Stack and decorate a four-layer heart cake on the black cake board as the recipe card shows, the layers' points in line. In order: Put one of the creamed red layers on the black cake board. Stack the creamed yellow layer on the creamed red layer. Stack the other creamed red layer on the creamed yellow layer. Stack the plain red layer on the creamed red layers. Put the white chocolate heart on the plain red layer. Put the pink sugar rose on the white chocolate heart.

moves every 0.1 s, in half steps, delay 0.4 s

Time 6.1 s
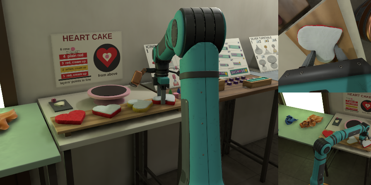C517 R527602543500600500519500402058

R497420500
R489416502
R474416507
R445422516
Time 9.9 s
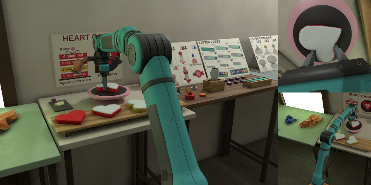C517 R454594568500600499522499402058

hold
R502498499500500500540
R502498499500500500540
R502498499500500500540
R499498498501500502520
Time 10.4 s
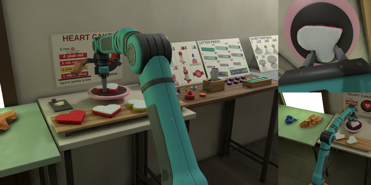C517 R453595567500600500522500402058

hold
hold
R502496499
R502486499
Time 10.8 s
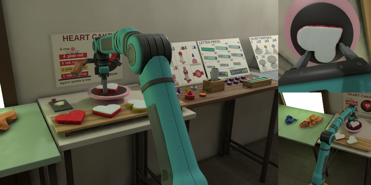C517 R454595568500600499522499402103

R502472499
R502452496
R505438493500502500500
R515442484500508500500
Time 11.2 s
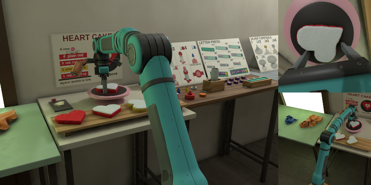C517 R453595568499600500522500402103

R532456472500516500500
R554474452500528500500
R574486435500540500500
R589494422500550500500
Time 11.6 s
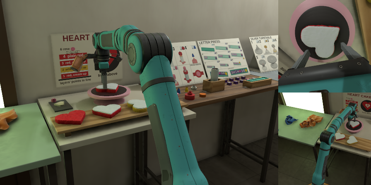C517 R454586567499600500521500402103

R598496414500554500500
R603496412499556498500
R604496409499556498500
R602500410499556498500
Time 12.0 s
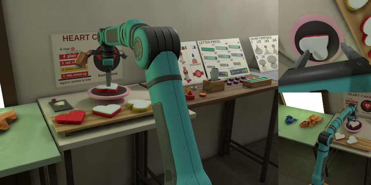C517 R463584560499600500504500400103

R601504412502554499500
R590512421502550499500
R578520431502542499500
R556528451500530500500
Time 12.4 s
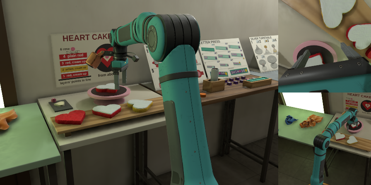C517 R482583543500600499468499405103

R538532467500520500500
R518526481
R508520491
hold
